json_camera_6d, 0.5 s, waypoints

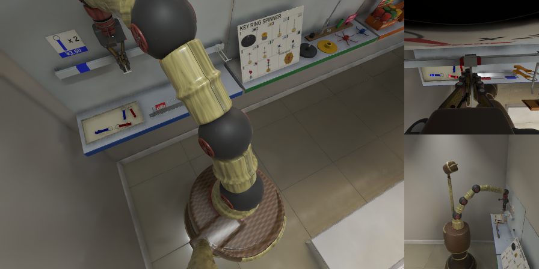R -330 -296 777, -1 46 89, 90 -38 20, 5. Base. Camera 825, 0 -45 -89
{"arm": {"position": [-0.330, -0.296, 0.777], "rotation": [-0.436, -0.801, 0.411, 0.900, -0.385, 0.204], "gripper": 0.005}, "base": [0.000, 0.000, 0.000]}

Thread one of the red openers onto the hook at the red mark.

{"arm": {"position": [-0.330, -0.295, 0.778], "rotation": [-0.436, -0.798, 0.417, 0.900, -0.385, 0.203], "gripper": 0.030}, "base": [0.000, 0.000, 0.000]}
